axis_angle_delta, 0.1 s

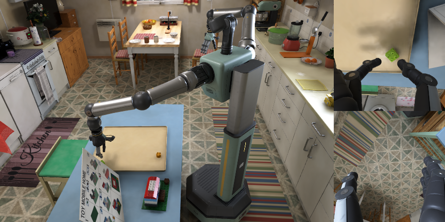R 527 -389 395, 0 0 -100, 0 100 0, 126, tips 0 -75 145, 23 74 147, 0 74 147, -23 74 147. L 318 795 97, 0 -2 -100, -70 71 -1, 32, tips 0 25 145, 23 -102 129, 0 -24 146, -23 -100 132. Base. Camera -769 1164 1112, 64 -52 -56, -65 -76 -3

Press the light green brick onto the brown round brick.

right position: 0.0 0.0 0.0
left position: 0.2 0.9 -0.8; rotation: -0.84 0.36 0.41 1.2; gripper: 3.2; thumb: 0.0 0.0 0.0; index: 0.0 0.0 0.0; middle: 0.0 0.0 0.0; ring: 0.0 -0.4 -0.4
base: 0.0 0.0 0.0
